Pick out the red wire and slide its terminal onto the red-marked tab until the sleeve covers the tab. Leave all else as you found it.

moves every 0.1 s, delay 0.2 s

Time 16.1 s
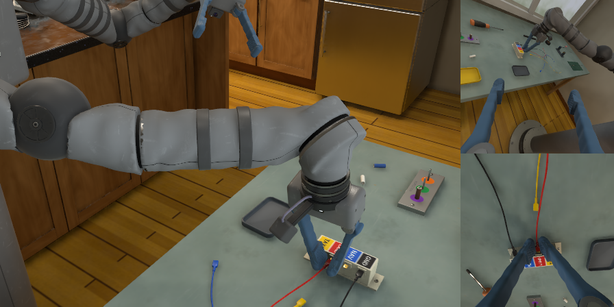C531 R540636386514598513419504558008e448565376 L502580491510544411414460470124e426594566

R500500502
R499501499500500500504
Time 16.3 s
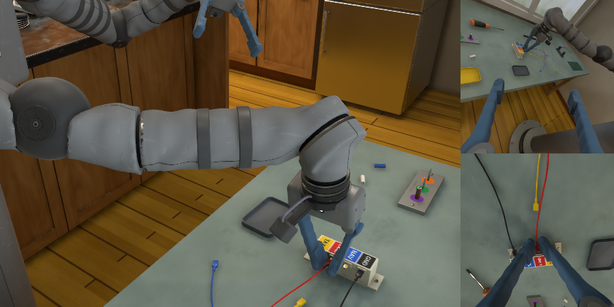C531 R540636386514598513419504558008e448565376 L502580491510544411414460470124e426594566

hold
R499501499500500499500
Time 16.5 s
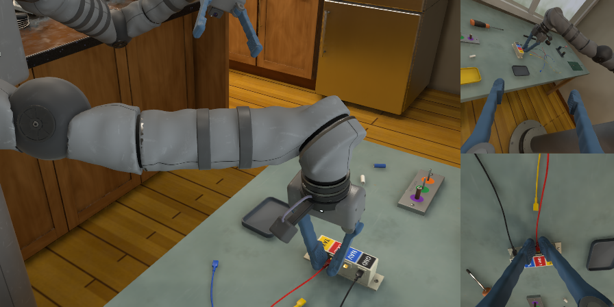C531 R540636386514598513419504558008e448566376 L502580491510544411414460470124e426594566

R499502498503500496500
R499504496505500492500
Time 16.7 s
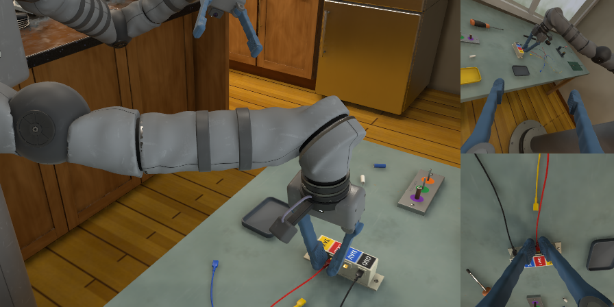C531 R540636387514598513419504558010e448567376 L502580491510544411414460470124e426594566

R498505495508500489500 L500500500
R497506494509501487500
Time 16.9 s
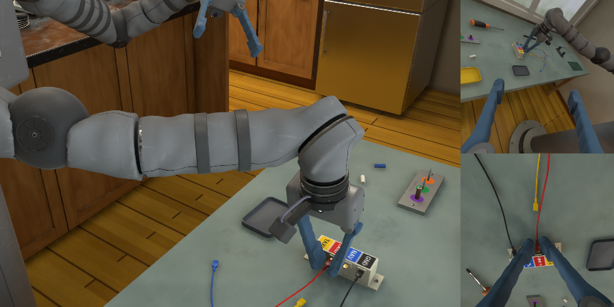C531 R540636386515598514419505558012e447570375 L502580491510544411414460470124e426594566

R497507495509500487500
R498507496508500488500 L500500500
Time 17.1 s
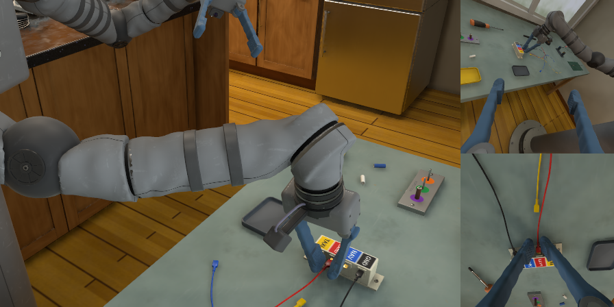C531 R540637386520596517419507558012e444579371 L502580490510544411414460470124e426594566

R499505498506500491500
hold
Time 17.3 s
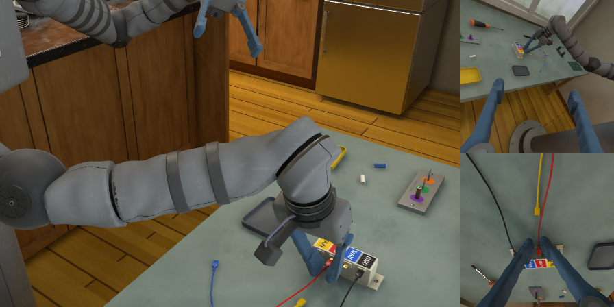C531 R540638385527594522420510559012e439587368 L502580491510544411414460470124e426594566

hold
R500501500501500499488
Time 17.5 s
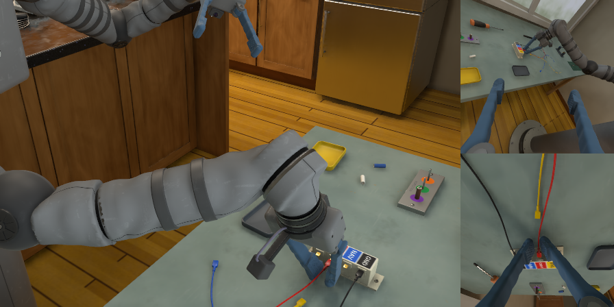C531 R539639384533591525420512559012e436593366 L502580491510544411414460470124e426594566

hold
hold
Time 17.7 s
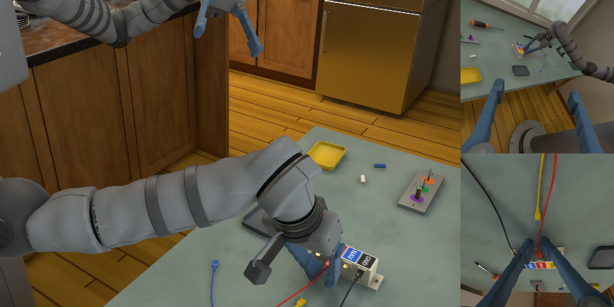C531 R539639384535590526421513560012e435594365 L502580491510544411414460470124e426594566

hold
hold
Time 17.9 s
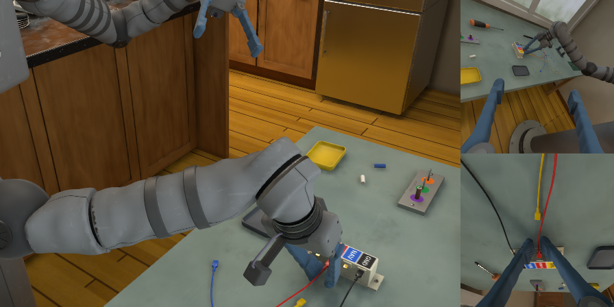C531 R539639384535590527421513560012e434594365 L502580491510544411414460470124e426594566

hold
hold
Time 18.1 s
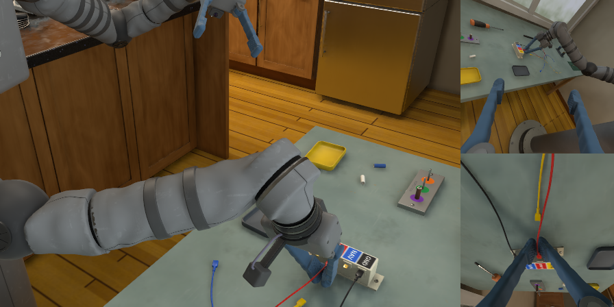C531 R539639384535590527421513560000e434595365 L502580491510544411414460470124e426594566

hold
R500500500500500500506
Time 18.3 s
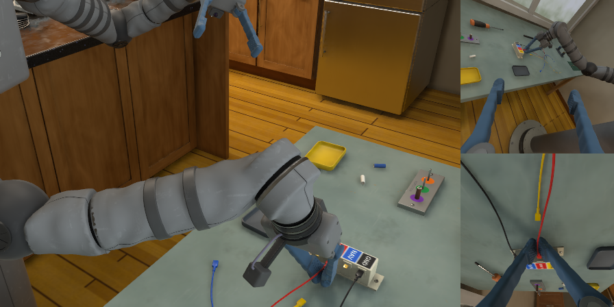C531 R539639384535590527421513560000e434595365 L502580491510544411414460470124e426594566

hold
hold
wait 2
